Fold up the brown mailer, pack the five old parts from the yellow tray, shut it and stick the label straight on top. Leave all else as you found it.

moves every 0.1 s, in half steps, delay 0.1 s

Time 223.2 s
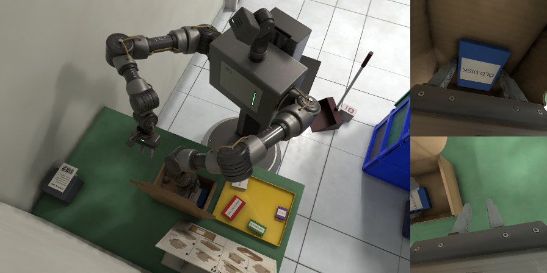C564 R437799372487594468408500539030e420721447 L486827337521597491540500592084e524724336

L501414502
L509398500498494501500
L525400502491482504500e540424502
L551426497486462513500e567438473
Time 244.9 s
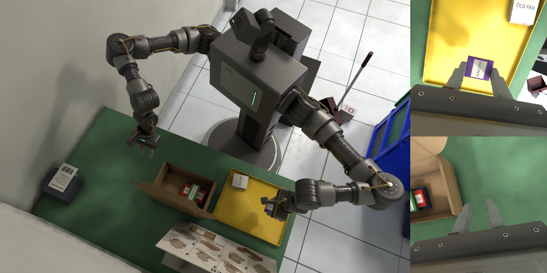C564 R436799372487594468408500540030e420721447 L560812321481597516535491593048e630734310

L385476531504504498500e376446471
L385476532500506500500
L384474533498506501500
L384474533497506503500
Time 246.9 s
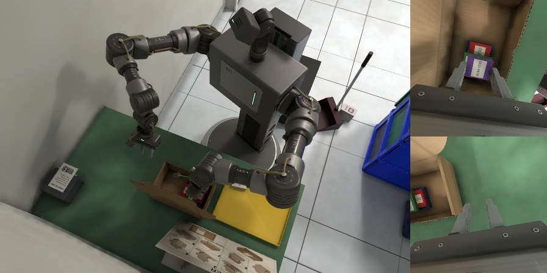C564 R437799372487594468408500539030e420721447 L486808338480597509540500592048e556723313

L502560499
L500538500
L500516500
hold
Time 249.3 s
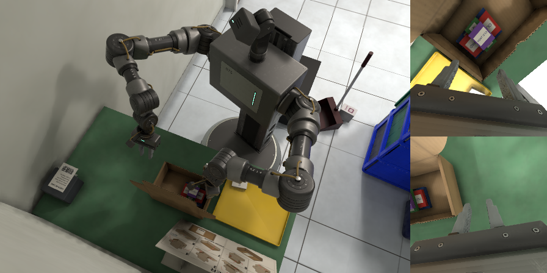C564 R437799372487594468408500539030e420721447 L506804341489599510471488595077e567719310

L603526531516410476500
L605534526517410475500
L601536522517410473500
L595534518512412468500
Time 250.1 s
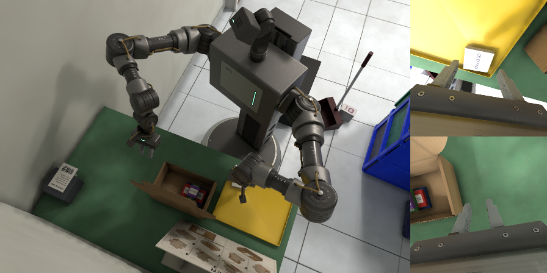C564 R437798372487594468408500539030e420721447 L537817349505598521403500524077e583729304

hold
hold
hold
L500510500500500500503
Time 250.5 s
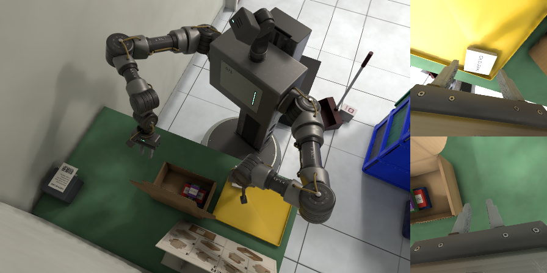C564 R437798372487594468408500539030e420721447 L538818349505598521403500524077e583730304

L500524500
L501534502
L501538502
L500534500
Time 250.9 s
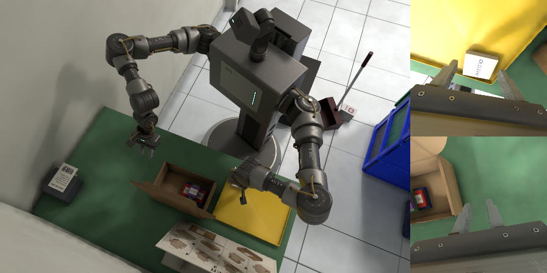C564 R437799372487594468408500539030e420721447 L538823349506597522403500524080e581734303

L500528500
L500516500
hold
hold
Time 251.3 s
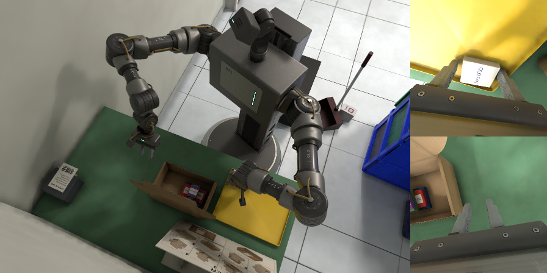C564 R437799372487594468408500539030e420721447 L538827349506598521403500524080e581737303

hold
L500498500501500502473
hold
hold
hold
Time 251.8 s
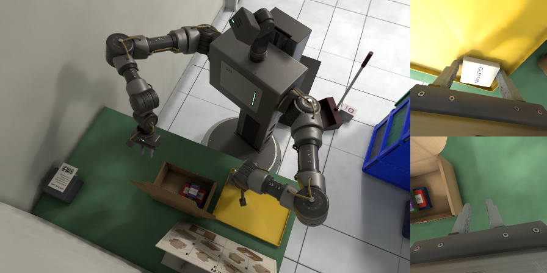C564 R437799372487594468408500539030e420721447 L538827349505597522403499524065e581737302

hold
hold
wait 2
L500492500
L500476500
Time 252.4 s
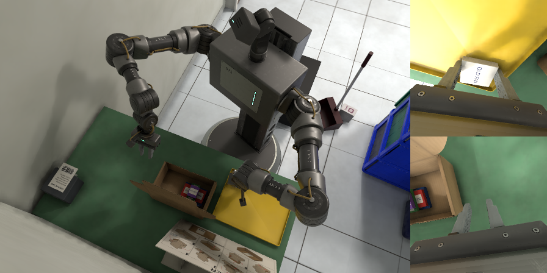C564 R437799372487594468408500539030e420721447 L538827349505597522403499524064e582737302

L496450500499498498500
L489424500497492499500e507440510
L470414500496474500500e498430516
L441418500491452500500
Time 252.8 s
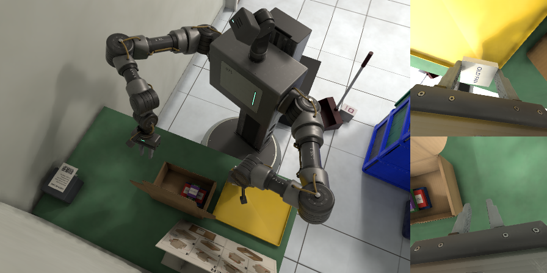C564 R437799372487594468408500539030e420721447 L535813349503598520401500516064e583727304

L417436499492436497500
L400454502495430498500
L394474507499430498500
L390488508499432498500
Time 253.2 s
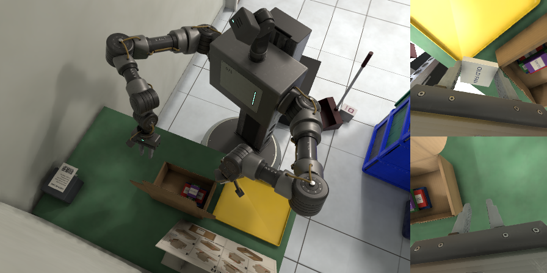C564 R436799372487594468408500540030e420721447 L516803349497599516405502470064e571720309

L389498507501436497500
L388504503500438500500e424506526
L390506498500440504500e430510528
L390502493499442507500e437506530
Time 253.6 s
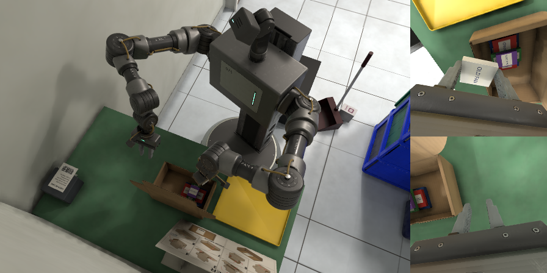C564 R436799372487594468408500539030e420721447 L493803349491599514427503431064e554721314

L391498491500448509500
L390498489500452509500
L404498489501460508500
L427500493501472506500
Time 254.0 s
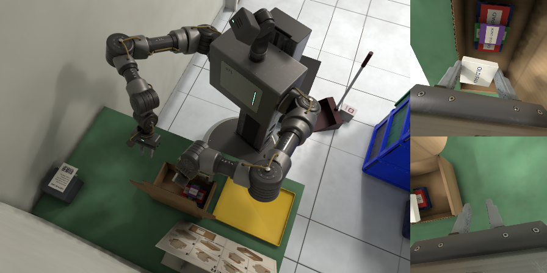C564 R436799372487594468408500539030e420721447 L472803347482598510454501411064e542723321

L456500495500486504500
hold
L497500499501498502500
hold
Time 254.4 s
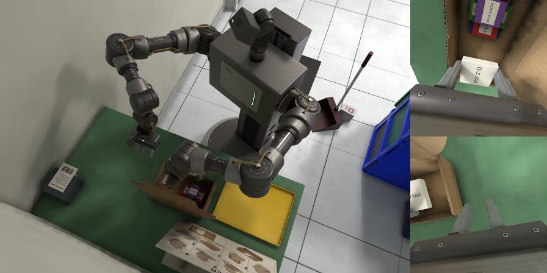C564 R437798372487594468408500539030e420721447 L466803346480597509460500408064e538724323

hold
L500516500
L500538500
L500568500
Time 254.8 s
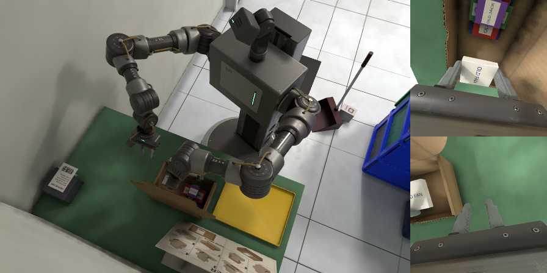C564 R437798372487594468408500539030e420721447 L466806346480597509460500408064e538726322

L499586498
L501588497e489550496
L500574500e492544497
L500552500e495534498
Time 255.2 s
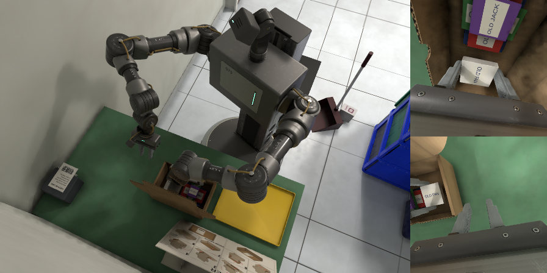C564 R436799372487594468408500539030e420721447 L466823346480597509460500408064e536736321

L500534500
L502516499
hold
hold
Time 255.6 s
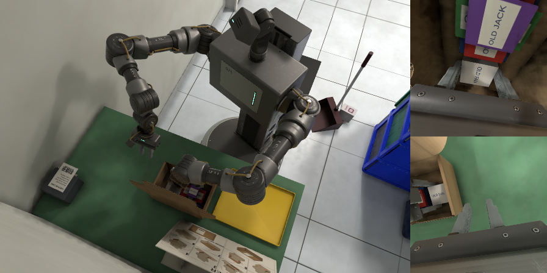C564 R437799372487594468408500539030e420721447 L466827346479597509460500408064e535740321

L500502500500500500512
hold
hold
hold
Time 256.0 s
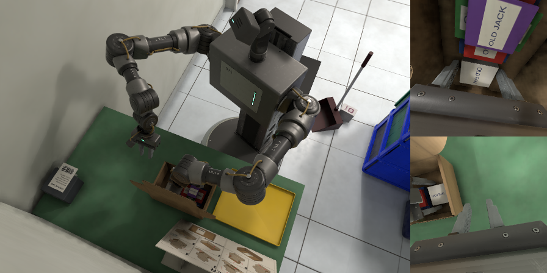C564 R436799372487594468408500539030e420721447 L466828346479597509460500408076e535740321

L501486502
L501466502
L500436500
L500410500
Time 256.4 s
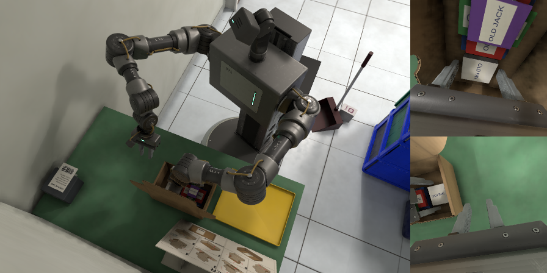C564 R436799372487594468408500539030e420721447 L466821346479597509460500408076e536736321

L506396504497510499500e514428507
L517396510494528501500e519420509
L533406516489552500500e526420509
L549420522485576500500e532424508
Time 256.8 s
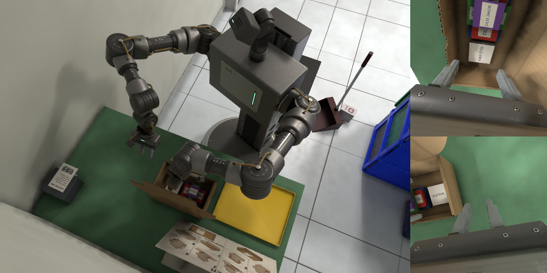C564 R436799372487594468408500539030e420721447 L470801348480598508444496417076e540721322

L558432527481590502500
L561436530481598502500
L561436530482598499500
L561434530484598498500
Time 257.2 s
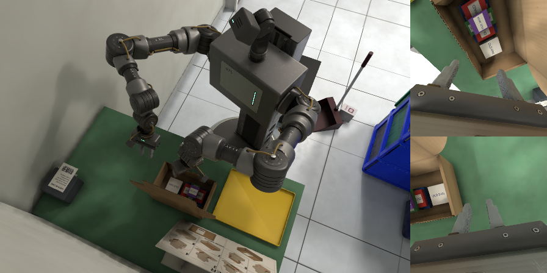C564 R437799372487594468408500539030e420721447 L481787354484599507406487469076e548707324

L562434532484598498500e539432520
L562436532487598499500e543434523
L553444527488588498500
L542456521493568499500
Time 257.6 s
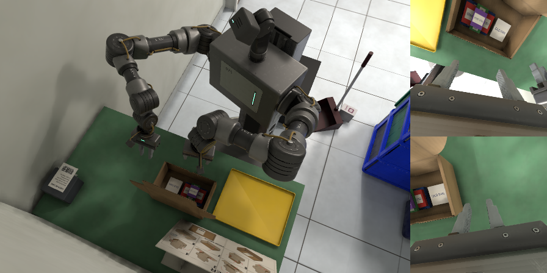C564 R437799372487594468408500539030e420721447 L493775360489599505407488536076e556695328

L525474513496542500500
L511488506
L503498501499504498500
hold
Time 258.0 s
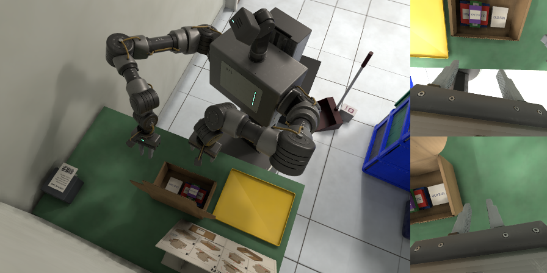C564 R437799372487594468408500539030e420721447 L497771362490599505416489553076e558692329

hold
R500498500 L500498500
R500488500e501488497 L500490500e500488500
R500472500e501472497 L500474500e500472500
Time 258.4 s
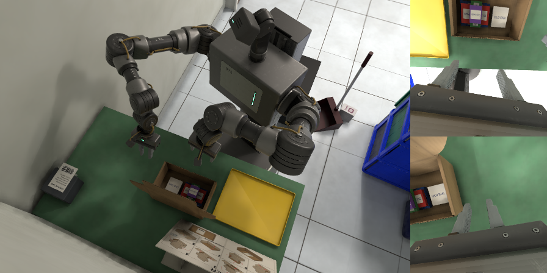C564 R436798372487594468408500539030e420721447 L497770362491599505415489552076e558691330

R500458500e501458497 L500458500e500458500
R501454502e501454497 L500452500e500454500
R501460502e501460497 L500460500e500458500
R500474500e501474497 L500476500e500472500
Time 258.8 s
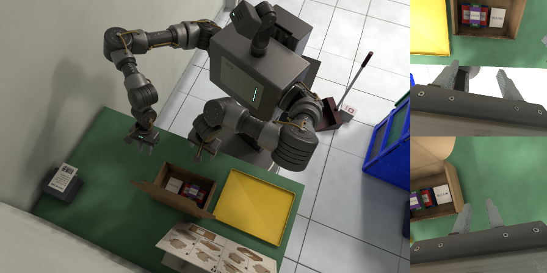C564 R437789372486594468408500540030e420712447 L497762362491599505415489552076e558682330

R500492500
hold
hold
hold
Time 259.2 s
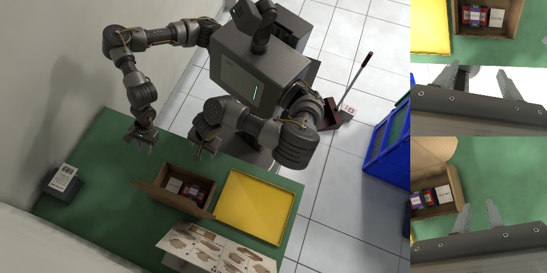C564 R436788372487594468408500539030e420711448 L496761362491599505415490552076e558681330

hold
B500500501
B500500511
B500500528
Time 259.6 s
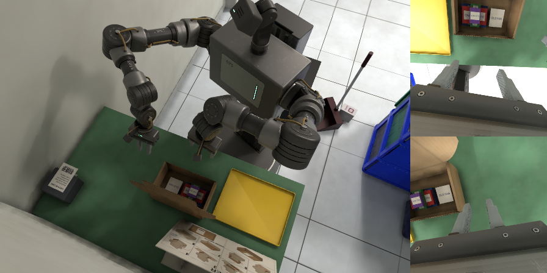C564 R437788371487594468408500539030e420711446 L497761361491599505415490552076e559681330

R503500497 L504498498 B500500542
B500500545
B500500537
B500500519
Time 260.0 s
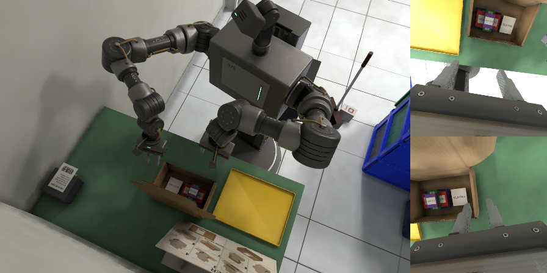C564 R449788356491594467404500527030e422711429 L510761354490599504409489541076e575681331

L493500505
R494500507
R497500503
hold
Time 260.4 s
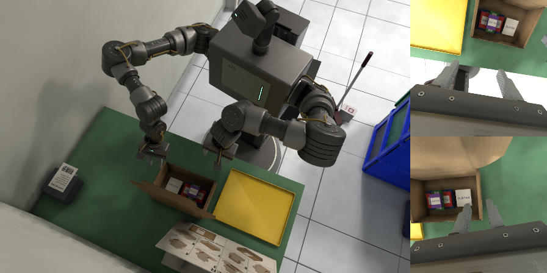C564 R448788357491594467404500527030e422711428 L509761354490599504409490540076e575681331

hold
R493492494503486501500 L499504483498516501500
R481484491505468502500 L494508466497534499500
R465472485510446502500 L491516439495558498500
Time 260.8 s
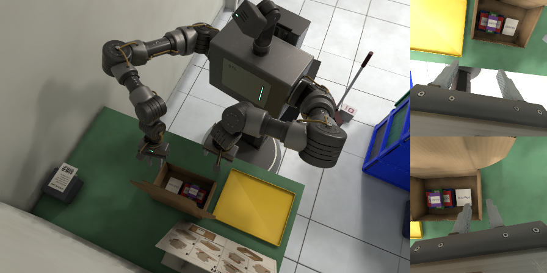C564 R447786355494594467401499516030e422710429 L509761351491599504414490550076e575681330

R456464478512428502500 L492524416492576497500
R449456472510416498500 L492528401492588497500
R450456471507414497500 L491526399492592497500e484504503
R450462470504414494500 L489524400493594499500e479502507
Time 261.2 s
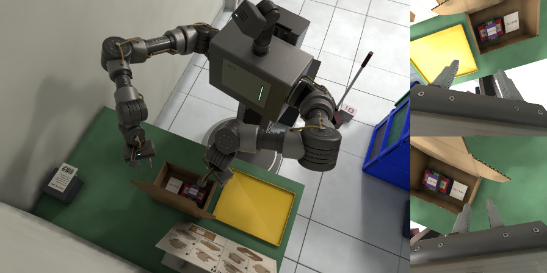C564 R438779350510596476407501463030e424706429 L508767332495600504456495590076e573684329

R453470468500416491500 L490524402495592498500e472504510
R456480465495416489500 L492526401497592497500e463514505
R461488460491422489500e579508411 L491524404497588497500e461530495
R471494464487438490500e565522428 L492520423497572499500e466534491
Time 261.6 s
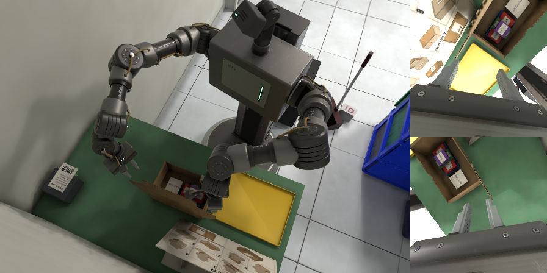C564 R429774343529594485442505418030e437705414 L506771313499600503518497598076e566687330

R481496476489456494500e537528455 L494514446497550499500e474524496
R492500491494478496500 L498506475497526499500
R496498502497492499500 L498498494
hold
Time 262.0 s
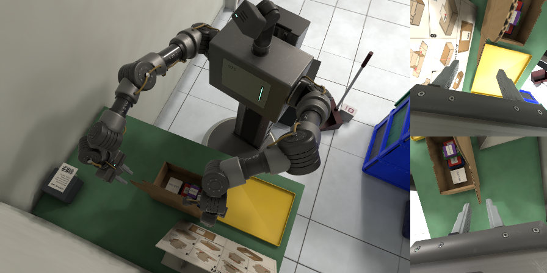C564 R427774340535593487461502408030e443709408 L506773306501600503540497592076e563690329

hold
hold
hold
R506520498500500500494 L499520503500500500460
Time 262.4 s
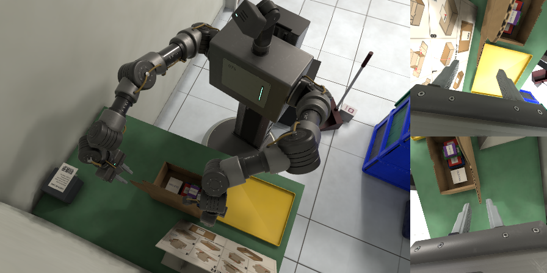C564 R427774340535593487460502408030e442708408 L506773305501600502540498592076e563690329

R514538496 L500542504500500500460e500530480
R517550495 L499554503500500500460e500542474
R516546491 L499548498500500500468e501538478
R511530495 L500530500
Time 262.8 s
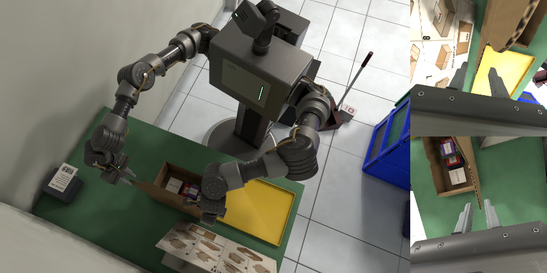C564 R429782339535593487460502408024e441712408 L505782306501600502540498592027e562696325

L501510502
R501498502500502500500
R501498502
hold
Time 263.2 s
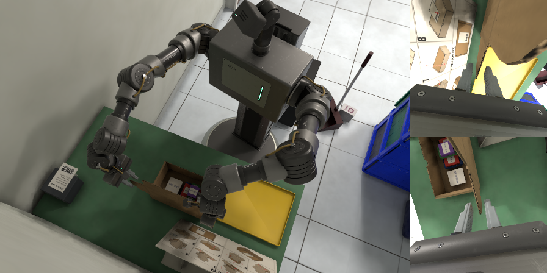C564 R430784339535593487460502409024e441713408 L505784306501600502540498592024e562697325

hold
hold
hold
hold
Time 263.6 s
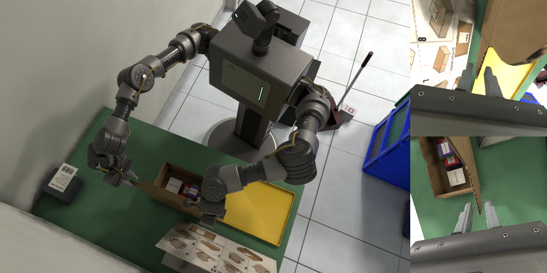C564 R430784339535593487460502409024e441713408 L505784306501600502540498592024e562697325

hold
R500500500500500500476 L500500500500500500477
hold
hold
hold
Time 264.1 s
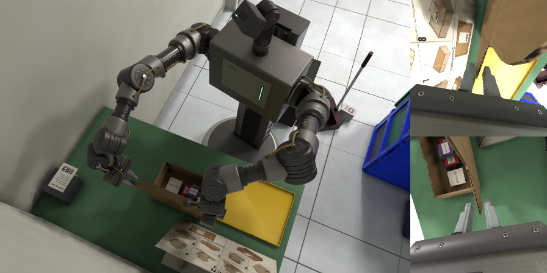C564 R430784339535593487460502409009e440713408 L505784306501600502540498592004e562697325

hold
hold
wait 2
R502500504500504500500 L502500504500494500500
R506500508500514500500 L504500509498484501500
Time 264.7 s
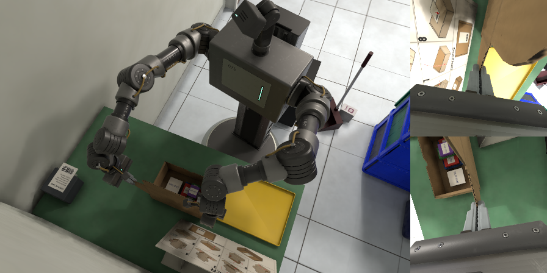C564 R430784339535593487459502409002e440713408 L505784306501600502539498592002e563697325

R511502515498530501500 L505500517498470501500
R516502521498544501500 L507500527496454502500
R520502526496552500500 L505502533494442502500
R523502527494558501500 L503502536495436504500
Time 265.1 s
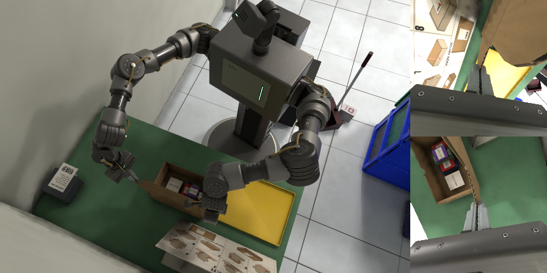C564 R432784342528593478439500421002e427712422 L507784310500600499516501599002e566698323

R526502524491558500500 L501504537495436504500
R527504521490558498500 L499504538494436507500e505502496
R530504520490560498500 L496504537494436507500e499488507
R533504516492562497500 L491504534497436508500e491488510
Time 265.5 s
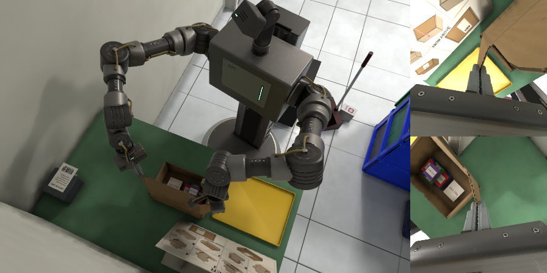C564 R437784347515592463412495452002e417716434 L507784317497600494471505596002e568698322

R534506513494564496500 L488506533495436509500
R535506511495562498500 L486506532496438511500
R537508510494564496500 L485508531494438511500
R539510509494564496500 L483510531493438514500e479496511
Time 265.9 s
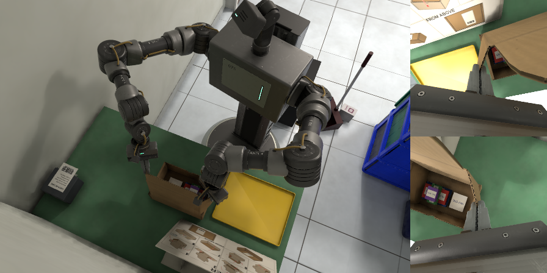C564 R443785350497589454400494496002e417717434 L504785324495599489433505574002e565698323

R537512506493562494500e536478452 L482510528491442515500e476486519
R535512505495554493500e544460450 L484510524491450515500e478490519
R527518508489540496500e539462464 L493516523483464516500
R521528519480520504500e517484484 L502528525469482520500
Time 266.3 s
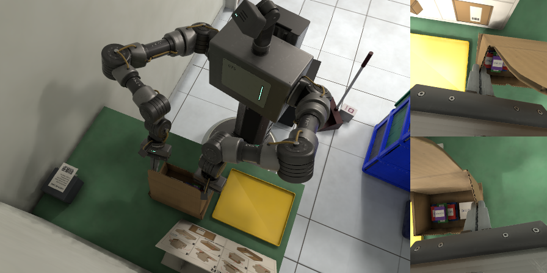C564 R450787351480585452407499537002e424711426 L501787329492598480409501542002e560696326

R515542530472504512500e500514491 L511540530455496522500e443494540
R511552536469496518500 L514552533447502523500e403492577
R509552531470496517500 L515552529452504519500e380496605
R507544521478496514500 L513544520464506511500e391510600
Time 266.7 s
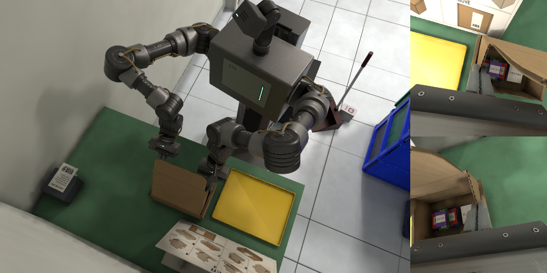C564 R453795357471570434409500541002e424718423 L503795335478583449408499539002e542695340

R505528511487496510500 L509530511478504505500e428518566
R504516505 Le472514525
L503508503502502499500
hold
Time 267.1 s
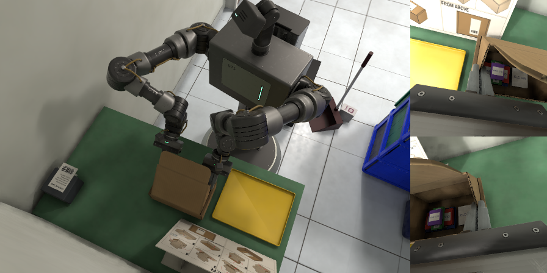C564 R453799359468560426408500539002e425722420 L504799337473573437409501541002e532697350

hold
L501506502506500498540
L501506502506500498540
L503506501506500498540
L503504501503502497540
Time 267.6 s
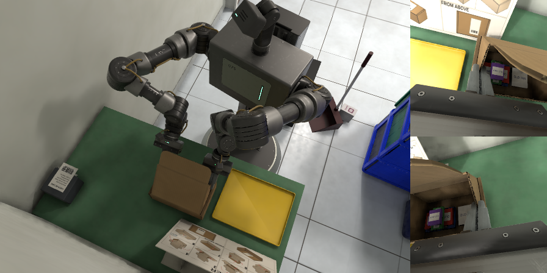C564 R454799359468560426408500539002e425722420 L504799337473573438409501541013e532698349

L502500499502500499540
L500500500502500499540
L499500498500500500540
L499500498500500500540
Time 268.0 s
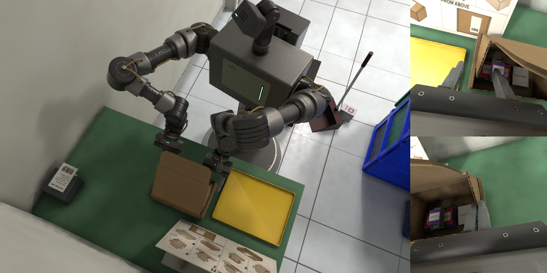C564 R454799359469560427408500539002e425722420 L504800337473574439409501541071e533698349

L500500500500500500532
hold
hold
hold
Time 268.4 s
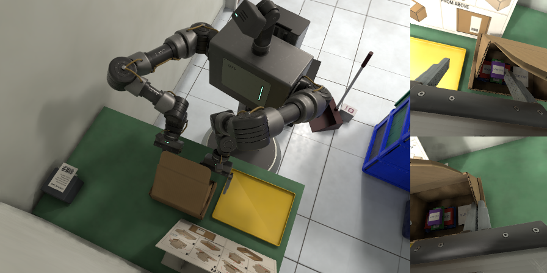C564 R454799359469560427408500539002e425722420 L504800337473574438409501541110e533698349

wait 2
L502498499
L506482508506500498500
L510464522512498497500
L518446542520488502500
L526436561528474510500
